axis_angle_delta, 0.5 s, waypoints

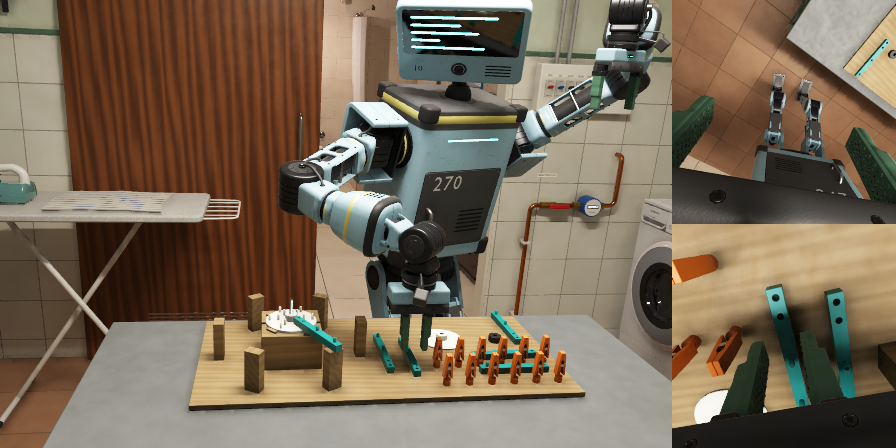R 475 -413 920, 0 0 -100, -36 -93 0, 28. L 404 154 1373, 0 0 -100, 0 -100 0, 110. Base. Camera 1293 -1052 1445, -84 47 -27, 47 88 4

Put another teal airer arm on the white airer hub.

right position: -0.1 0.0 -3.3; rotation: -0.11 0.89 0.44 0.1
left position: 0.0 0.0 0.0
base: 0.0 0.0 0.0
